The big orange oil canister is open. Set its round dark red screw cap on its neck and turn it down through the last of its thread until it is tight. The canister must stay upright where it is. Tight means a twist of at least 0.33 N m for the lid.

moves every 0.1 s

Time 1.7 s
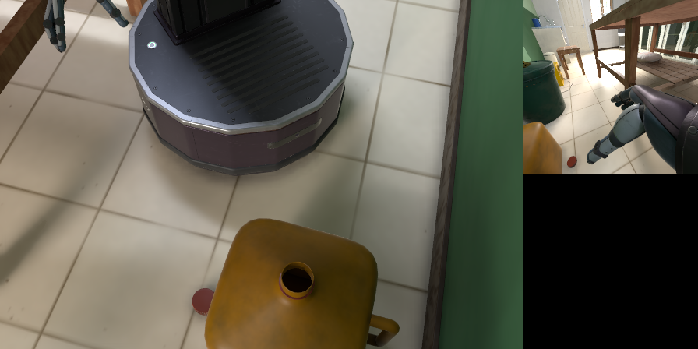C561 R434645391534570438415496448081t513490603i518589604m503590605r489590602l476588586e395571449

R501500500
R502500498
R505501492498497500500
R511503480495493500500e504509496
R518505467492487500500e508516494
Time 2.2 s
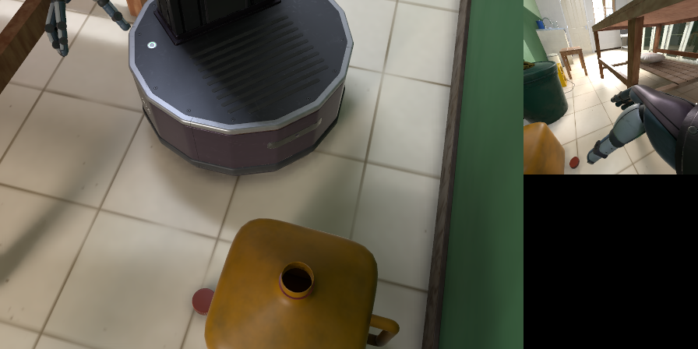C561 R436646388537569437417494445081t513490603i518589604m503590605r489590602l476588586e396572448

R525505455490483502500e512523492
R531506445488478504500e515528486
R535507436487475507500e520533481
R536508432488473510500e524535476
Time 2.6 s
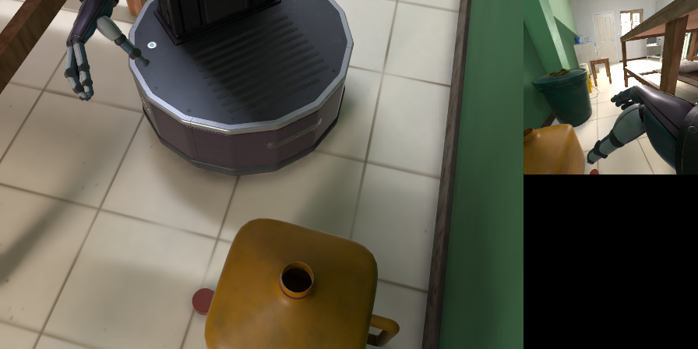C561 R447648369551561439434481427081t513490603i518589604m503590605r489590602l476588586e402582444

R535510429491472514500e528536472
R531514430494473518500e531535467
R526518431498474521500e535533462
R519522435502477522500e537530458
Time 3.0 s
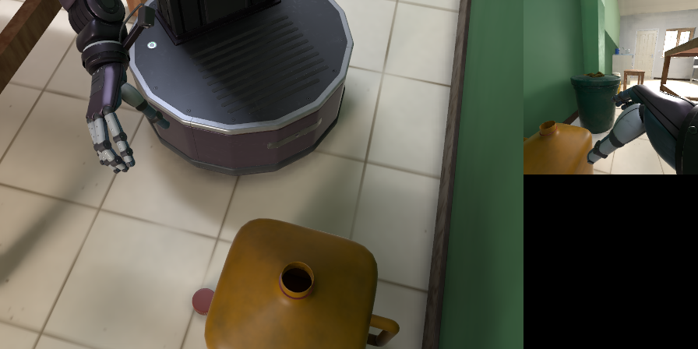C561 R459653343557567452469464412081t513490603i518589604m503590605r489590602l476588586e413596432

R513524441507480522500
R508526448512484522500
R505525457515486520500
R505524468518489516500e541511460
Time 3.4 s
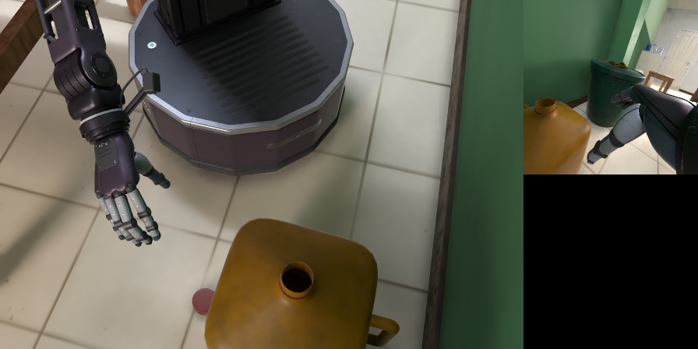C561 R463663324545586474500471404081t513490603i518589604m503590605r489590602l476588586e428604415

R505520477518490513500e535505461
R507515486518492510500e533502467
R507511492516493507500e526499472
R507507496513494505500e519498477
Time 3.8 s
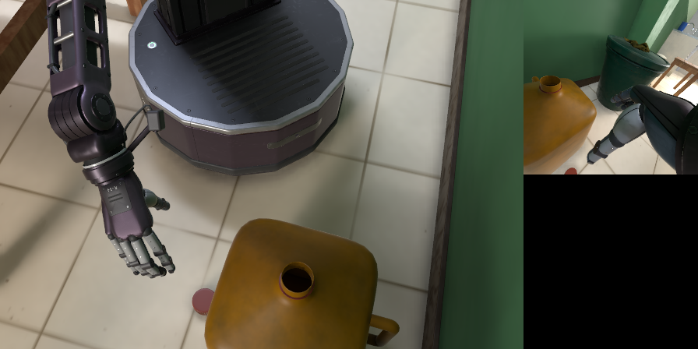C561 R465670318535594497513492401081t513490603i518589604m503590605r489590602l476588586e440605402

R506504499510496503500e513498484
R504501500e507499491
R502500500502499501500e503499496
hold
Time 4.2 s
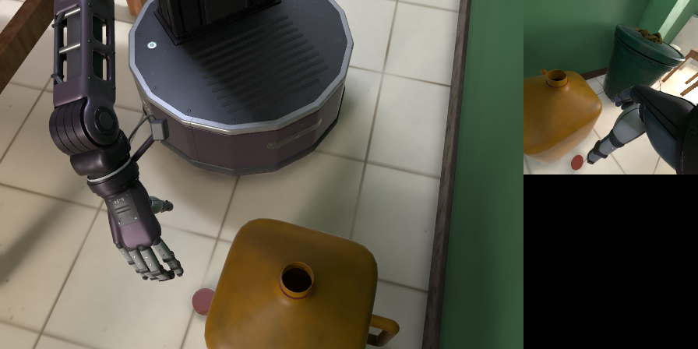C561 R467671318531594509518504402081t513490603i518589604m503590605r489590602l476588586e443604398

R500499500
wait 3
R500500500
R500502500
R501506500e500507500
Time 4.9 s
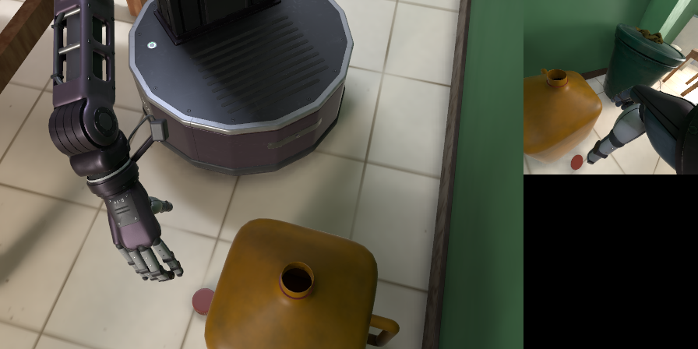C561 R466672318531595509518504402081t513490603i518589604m503590605r489590602l476588586e443604397

R501510500e500512501
R501515501e500518501
R500518500e500519500
R500523501e500522499
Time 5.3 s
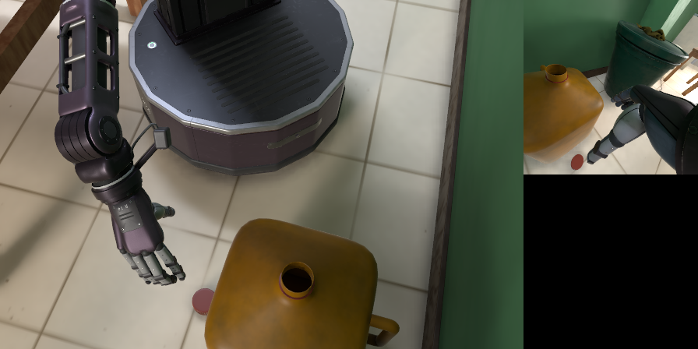C561 R466676318531595509518504402081t513490603i518589604m503590605r489590602l476588586e443610398

R500526500e501523498
R500528500e502523497
R501527500e502523497
R501524500e500523499
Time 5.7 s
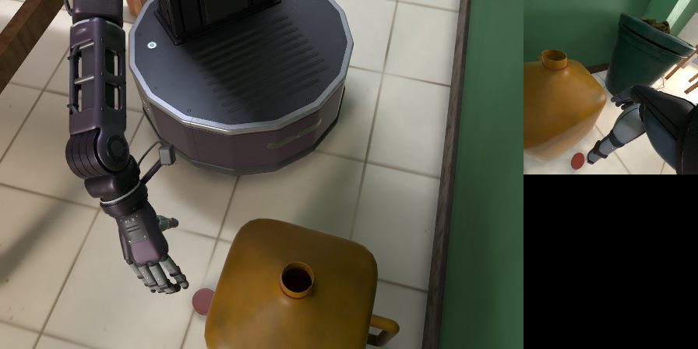C561 R466687318531595509518504402081t513490603i518589604m503590605r489590602l476588586e444618397

R501523501e499524500
R500523501e499524501
R500523501e500524500
R500523500e501523499
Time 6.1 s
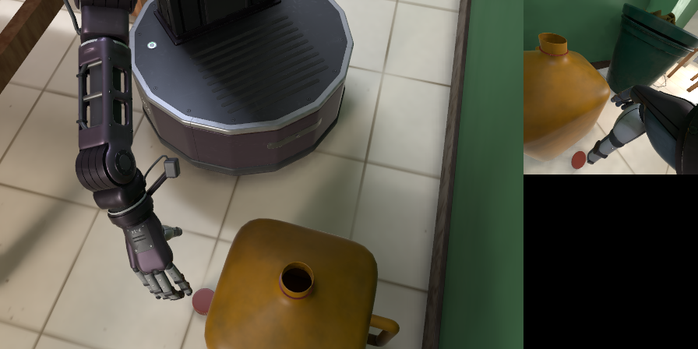C561 R466695318531595509518504402081t513490603i518589604m503590605r489590602l476588586e444627397

R500523500e500523499
R500522500e500524500
R500523500e500524500
R500523500e500524500
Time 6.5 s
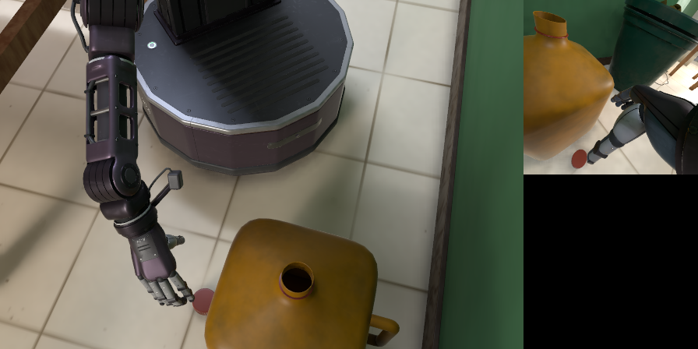C561 R466704318531595509518504402081t513490603i518589604m503590605r489590602l476588586e444636397

R501525500e500524499
R500524500e500524500
R500523501e500524500
R500521500e500523501
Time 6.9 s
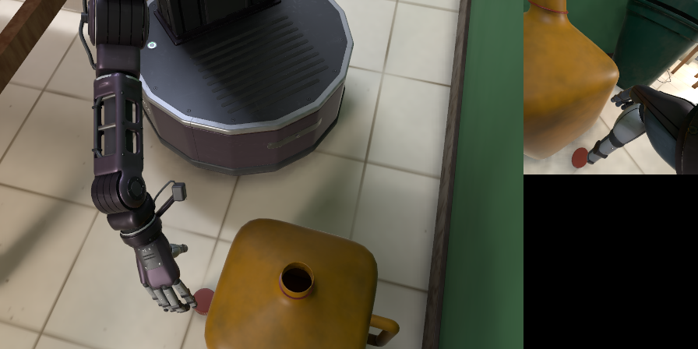C561 R466714318531595509518504402081t513490603i518589604m503590605r489590602l476588586e444645397

R501523501e500523500
R501524500e500523499
R500523500e500524500
R500523500e500524500
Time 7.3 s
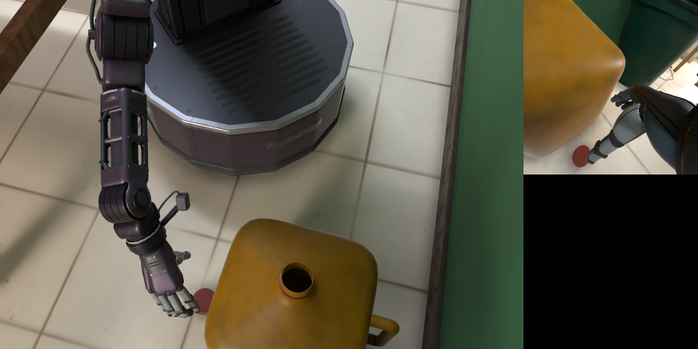C561 R467723318531595509518504402081t513490603i518589604m503590605r489590602l476588586e444654397

R500523500e500524500
R500524501e500524500
R500523500e500524500
R500523500e500524500
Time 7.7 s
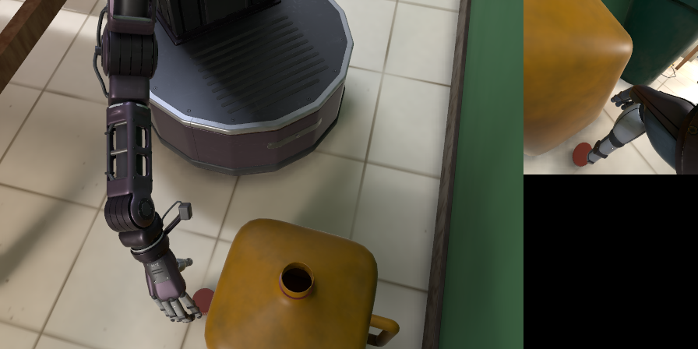C561 R466732318531595509518504402081t513490603i518589604m503590605r489590602l476588586e444663397

R501523500e499524500
R500523500e499524500
R500524500e500524500
R500524500e501524500
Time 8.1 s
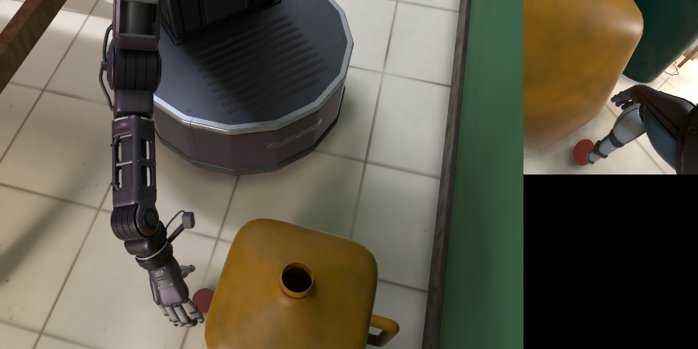C561 R466741318531595509518504402081t513490603i518589604m503590605r489590602l476588586e444672397

R501524500e500524500
R500524501e500524500
R500523500e500523500
R500521500e500524501
